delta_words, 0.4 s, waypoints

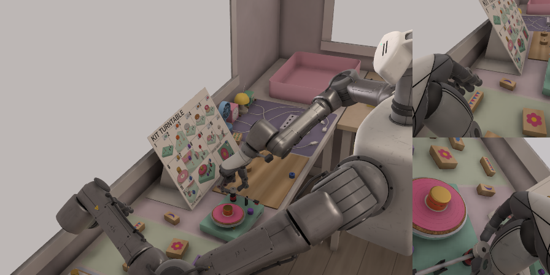R 45 1040 1374, 1 100 1, -98 1 -19, 15, tips 16 29 122, 18 72 123, 7 48 68, -11 47 60. L -265 948 1106, 48 86 16, 18 8 -98, 104, tips 9 10 133, 25 -112 135, 7 -113 135, -11 -113 131. Base. Camera 1114, -2 51 86, 100 5 0

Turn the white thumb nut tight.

R left 1 away 4 ccw 33 open 1t500500500i500500500m500499511r500498509 L left 1 tipaway 0 B500500500
